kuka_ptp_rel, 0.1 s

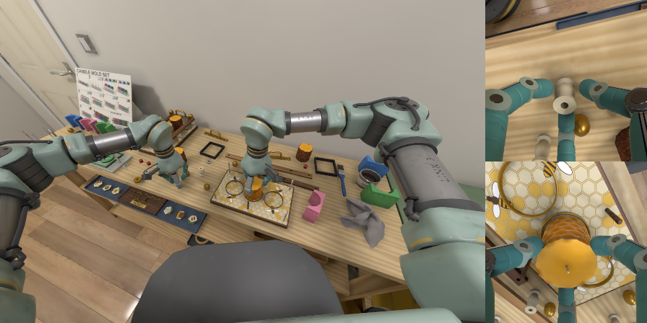R joints 95 24 -98 108 -119 100 141, 451 -70 89, 0 -1 -100, -3 100 -1, 56, tips 0 -34 146, 29 18 146, -35 20 146. L joints 86 41 -95 95 -125 100 108, 523 225 35, -1 0 -100, 11 99 0, 30, tips 0 23 146, 20 -12 147, -20 -11 147. Torso joints 332. Base. Head -4 45. Camera 108 -5 549, 70 -5 -71, -6 -100 0

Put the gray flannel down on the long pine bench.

R: PTP_REL {A1 -0.10, A2 -0.09, A3 -0.03, A4 -0.10, A5 -0.05, A6 -0.06, A7 0.03}
R: GRIP(41.4)
L: PTP_REL {A1 -0.01, A2 -0.02, A3 -0.01, A4 -0.06, A5 0.02, A6 -0.01, A7 -0.04}
L: GRIP(30.3)
